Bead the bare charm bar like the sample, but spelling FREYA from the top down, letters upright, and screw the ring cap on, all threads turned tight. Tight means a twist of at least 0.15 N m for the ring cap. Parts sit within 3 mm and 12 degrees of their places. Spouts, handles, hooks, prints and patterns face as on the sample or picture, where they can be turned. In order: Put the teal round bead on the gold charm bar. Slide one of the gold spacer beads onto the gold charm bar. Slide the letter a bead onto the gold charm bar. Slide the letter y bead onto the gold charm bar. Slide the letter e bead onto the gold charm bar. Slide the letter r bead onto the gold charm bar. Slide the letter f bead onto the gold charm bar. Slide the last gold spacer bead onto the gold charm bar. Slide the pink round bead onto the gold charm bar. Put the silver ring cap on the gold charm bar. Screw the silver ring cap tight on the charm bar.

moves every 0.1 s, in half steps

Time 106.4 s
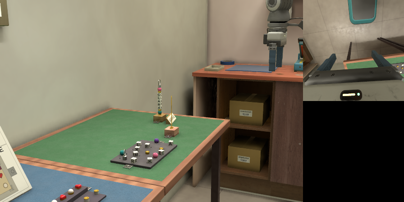C512 R611544584500600499451500413110e652434518

hold
B503500503
B510500511
B520500524
B530501539
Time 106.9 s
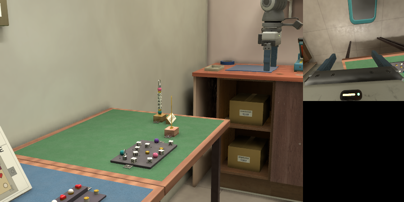C512 R604544585500600499453500412110e648434520

B538501552
R498500500 B544502563
B548503571
R496500497 B549504576
B547505577
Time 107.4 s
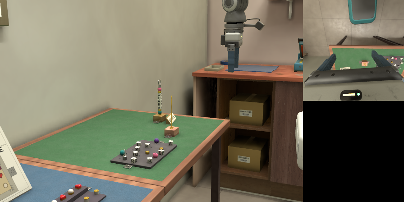C512 R569544582501600499468500405110e624434526

B543506572
B538507561
B529508545
B519509526
R504500501 B508511503
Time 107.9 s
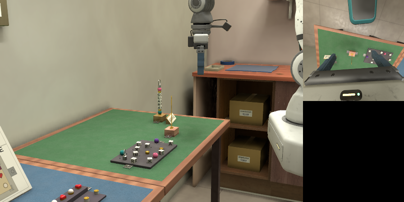C512 R542544573501600500485500401110e604434527

R506498503
hold
hold
hold
hold
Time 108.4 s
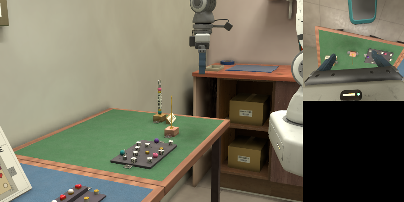C512 R544544574501600500484500401110e605434527

R500500498
hold
hold
hold
R489506492500496498460 B500500500
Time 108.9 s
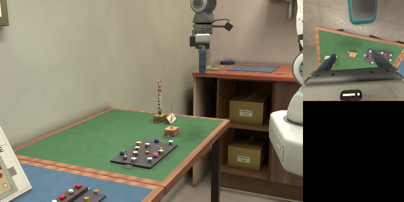C512 R544544574501600500484500401110e605434527

R474512484501490494460
R455520472503480490460
R435530461504472488460
R422538453504468486460
R422538451504466486460
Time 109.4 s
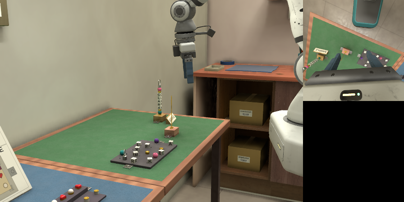C512 R529551565511599504506503400075e593437530

R420536451506466485460
R418536450506466485460
R418538450504464486460
R420538451504464486500
R420538451504466484500
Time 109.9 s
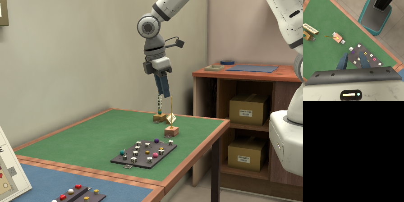C512 R508561552522597514538505408030e569446528

R418536452506466485500
R418536452506466487500
R420536453504466486500
R423536455504466486500
R427534458504470486500
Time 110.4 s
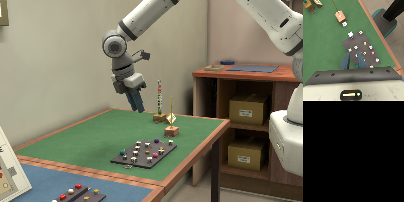C512 R487571539529592526565502424022e548462521

R444524468503476490500
R465516479503484494500
R485506492
R496502497
hold
hold
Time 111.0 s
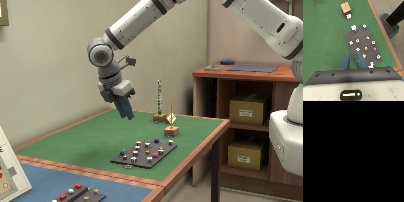C512 R480574536529591531572500430022e540469517

hold
R499510496500502498500
R495526491503506496500
R492550483507512491500
R491568479510518487500
R489576476512520487500
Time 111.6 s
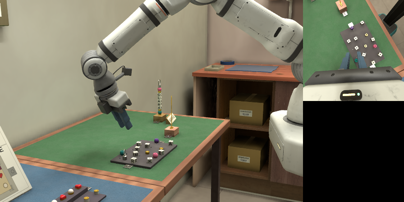C512 R479583532537587532566499425022e533479515

R491572477510520487500
R493556481507516491500
R496538487505510495500
R499518494
hold
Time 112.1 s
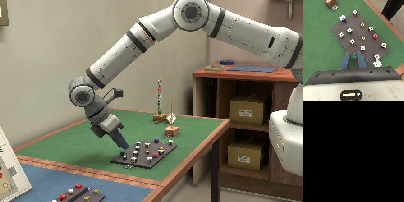C512 R477596528547582532557500418022e525494513

R500498500500500500500
hold
hold
R500508500
R500518500
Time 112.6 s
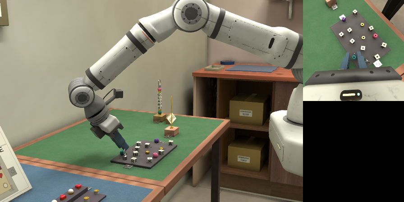C512 R477597528547582532557500417022e525495513

R500522500
R500516500
R500508500
hold
hold
R502498500500500500497
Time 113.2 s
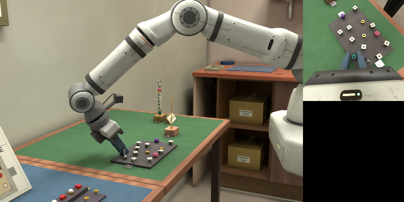C512 R477600528547582532557500418022e524497513

hold
hold
R500500500500500500497
hold
R500500500500500500497
hold
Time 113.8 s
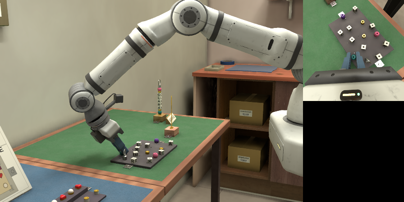C512 R477600528547582532557500418015e524497513

hold
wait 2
R500482500
R502460500500498500500
R507432509500492500500
R517416521500484500500
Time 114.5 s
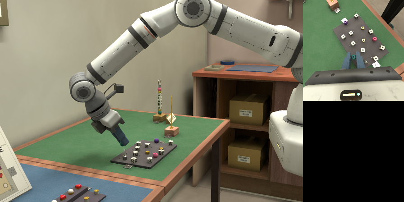C512 R478590529546582534560500420015e527491513

R536420545500478500500
R553434568500476500500
R563446581500476500500
R567452584500478500500
R569454584502478498500
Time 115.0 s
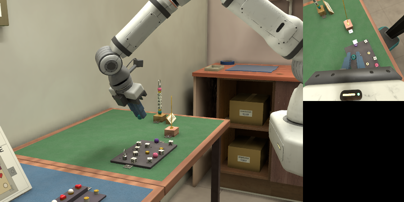C512 R492574548538582542575500434015e541469519

R569454584502478498500
R567454584500478500500
R567454584500478500500
R565458584502478500500
R562466577502478500500
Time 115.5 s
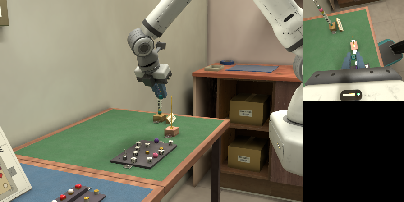C512 R510563570528582550587500451015e559453527

R550478561500484498500
R535492541500490498500
R515500520
R505500507
hold
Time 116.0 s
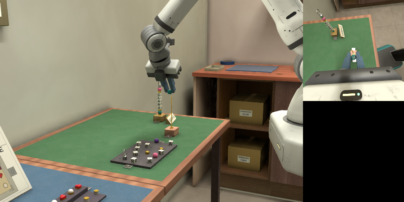C512 R516561578525582551590500456015e566449531

hold
R502500512500496500500
R508502527
R511506534500496500500
R510512528500496500500
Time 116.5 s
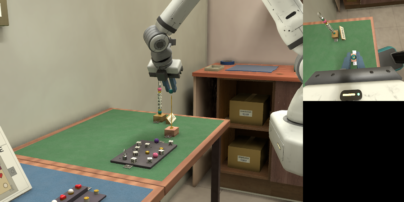C512 R517562583524582552591500459015e566449533

R506518515
R503522506
R500528502
R500534500
R500550498
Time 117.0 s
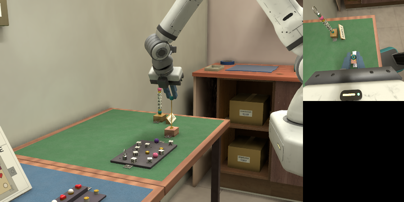C512 R518570585523582552591500459015e563451535

R500566498
R500574500
R498574500
R500572500
R500566500
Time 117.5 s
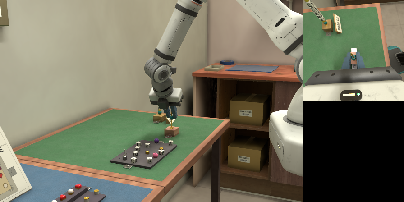C512 R518589585524582552591500459015e552461538

R500550500
R500530500500500502508
R500512498
hold
R500500500
hold
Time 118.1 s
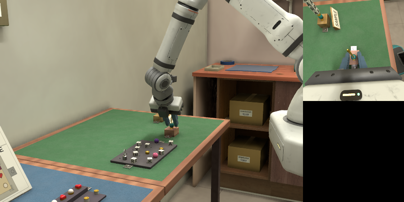C512 R518594585523582552591500460023e548465540

hold
hold
R496492485
R488484470
R480480455
R475478446
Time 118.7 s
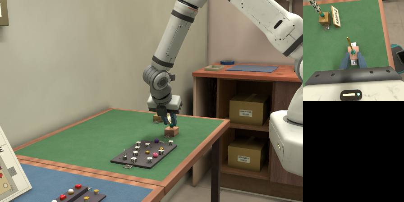C512 R515592579523582552591500460023e548464536

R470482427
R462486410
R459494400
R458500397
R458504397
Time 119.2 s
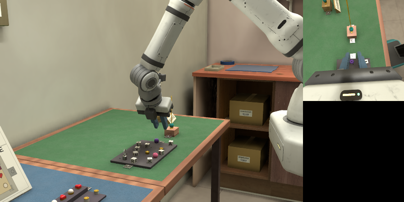C512 R506589556523582553591500460023e545464522

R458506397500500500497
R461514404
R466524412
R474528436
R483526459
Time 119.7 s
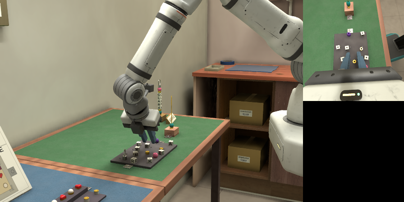C512 R497593532523582553591500460020e539472508

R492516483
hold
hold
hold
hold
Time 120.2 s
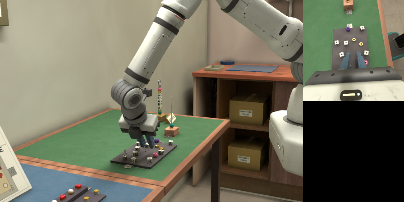C512 R496596530523582553591500460020e538473506

hold
R503496506500506500500
R508490513500512500500
R515484522500522500500
R520482529500532500500
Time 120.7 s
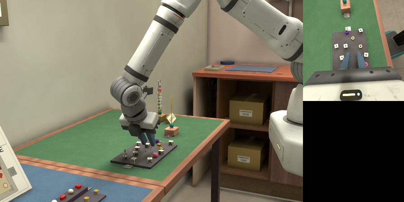C512 R497594533527582551588500452020e538473509

R521486535500538500500
R521494535500540500500
R522506533500540500500
R518516531500536500500
R513518524498528498500
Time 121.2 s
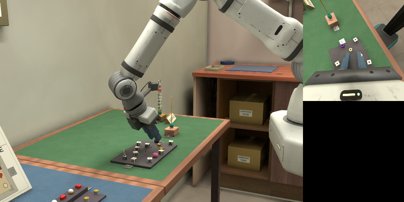C512 R503594541543582538566501425020e537474518

R510514516498518498500
R505506507500510500500
hold
hold
hold
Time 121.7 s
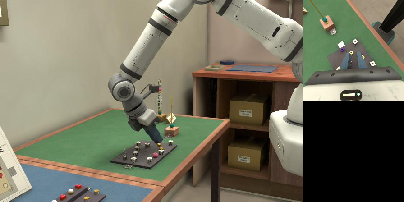C512 R504595543546582534559500419020e536476521

R502500502500492500500
R503500505500484500500
R505500509500474500500
R506498513500468500500
R506498517500462500500
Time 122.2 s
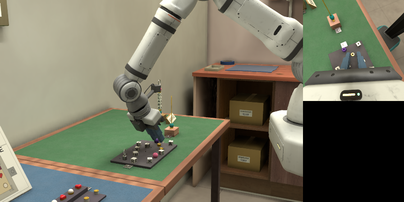C512 R505595546539582542574500433020e537474519

R506500515500462500500
R505500511500470500500
R503498508500482500500
R501500504500492500500
hold
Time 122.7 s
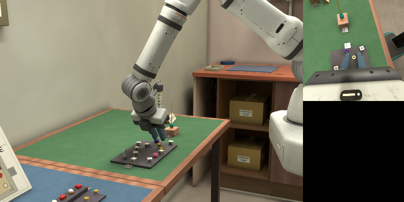C512 R505596548530582549586499448020e540470518

hold
R502498500
R502500500
R500508500
R500518500
R500522500
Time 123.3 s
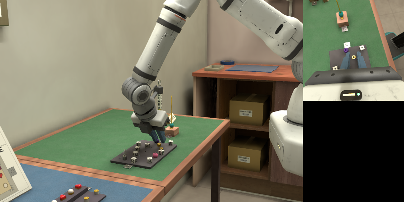C512 R506598548530582549585499448020e539472518

R500518500
R500510500
hold
hold
R500498500500498502497
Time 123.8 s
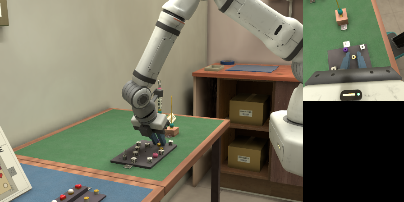C512 R505600548530582549585500448020e537473518

hold
R502500500502500500500
hold
R500500500500500500497
hold
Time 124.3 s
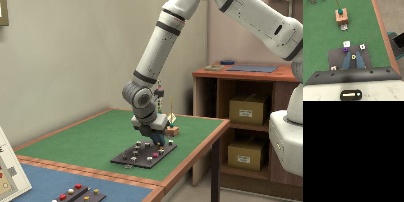C512 R505600548529582549586500448014e538473518

R500498500500500500497
hold
R500500500500500500497
hold
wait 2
R500484500
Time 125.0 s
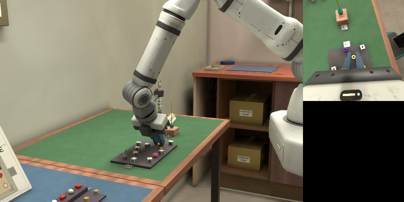C512 R505600548529582549586500448012e538473518

R502466502
R503440505500498500500
R504420513500496500500
R510412532500494500500
R519414553500492500500
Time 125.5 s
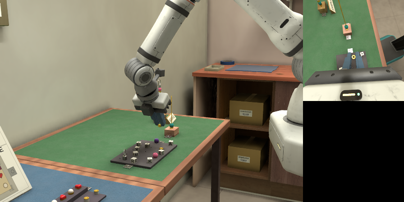C512 R507582553527582550587500452012e547462520

R525420568500492498500
R526426574500494500500
R526430576500494500500
R528436578502492500500
R529454581
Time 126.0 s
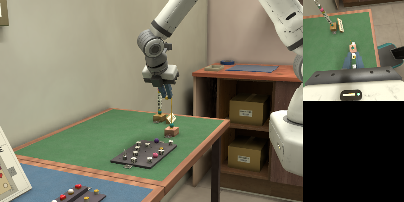C512 R514564573524582552591500457012e563450528

R528476578502494500500
R520494563500494498500
R514502542
R507502521
hold
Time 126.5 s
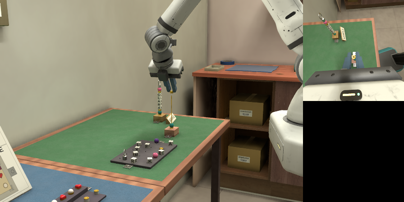C512 R518562585523582552592500460012e567449533

R500500500
hold
R500502500
R500508498
R500516498
R500522498
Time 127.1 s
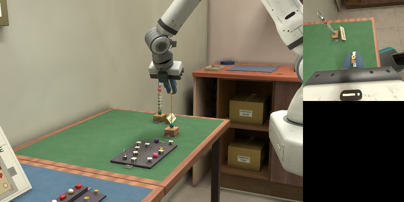C512 R518564584523582552592500460012e566449534

R500526500
R500540500
R500554500
R500568500
R500572500
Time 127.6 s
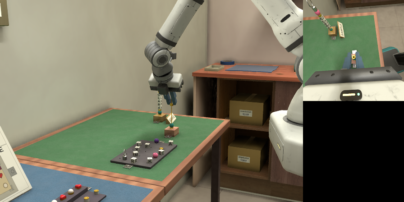C512 R518576584523582553592500460012e558455536

R500572500
R500564500
R500548500
R500530500500500502509
R500514500
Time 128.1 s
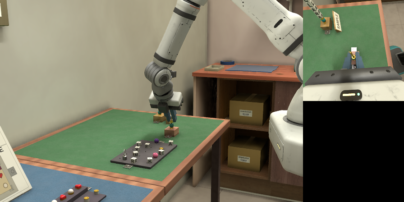C512 R518591585523582553592500460012e550463539

hold
hold
hold
hold
R496496485
R488494470
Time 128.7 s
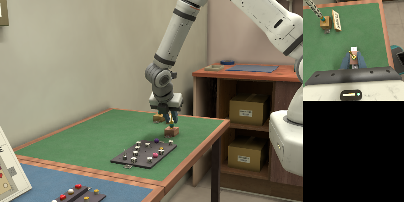C512 R517591584523582552592500460021e549463538

R479490449500496500500
R477490430500494500500
R486494413500492500500
R495502402500492500500
R503514404500490500500
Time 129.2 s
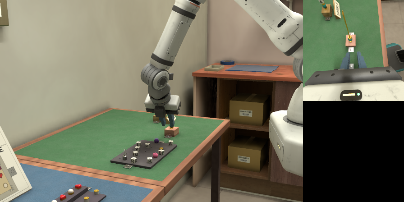C512 R514590565520582554594501465021e548461526

R508526414500490500500
R508530439
R505524462498496500500
R504514484
hold
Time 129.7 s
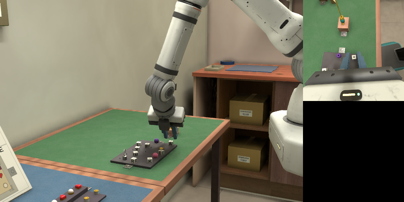C512 R515595550517582555595500470021e546464518

R500500500
hold
hold
hold
R500508500500502500500
R500518500
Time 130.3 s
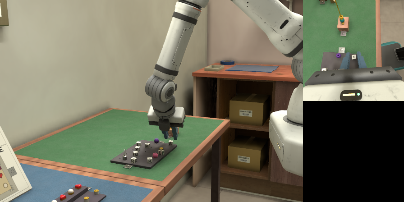C512 R515596550517582555595500470021e545464518

R500520502500502498500
R500516502
hold
hold
hold
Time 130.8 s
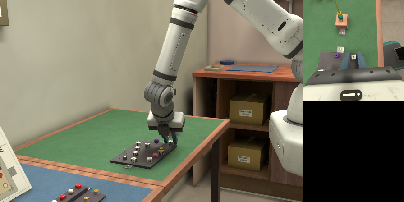C512 R515599551518582555595500469021e543467518

R500500500500500500497
hold
hold
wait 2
R500500500500500500497
hold
